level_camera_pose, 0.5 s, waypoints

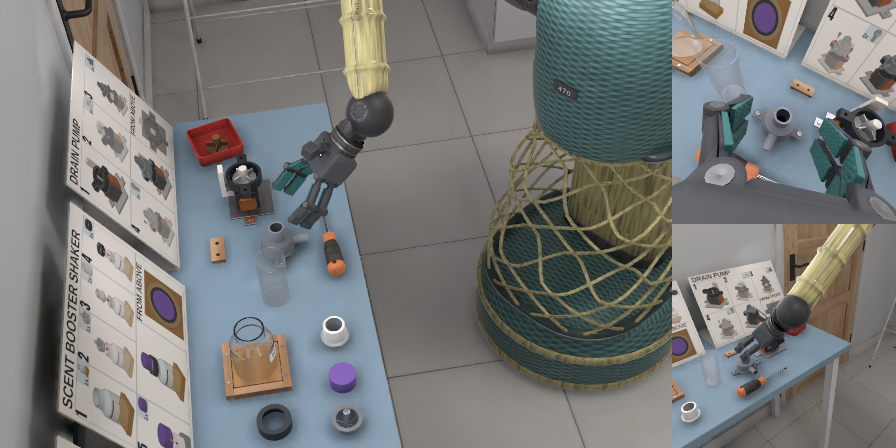R -161 1322 1303, -66 72 -24, -34 0 94, 85. Camera 1433, -4 73 68, 100 6 0
R460831576434572476466500594085

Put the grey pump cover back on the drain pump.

R454837574435572476466500594052
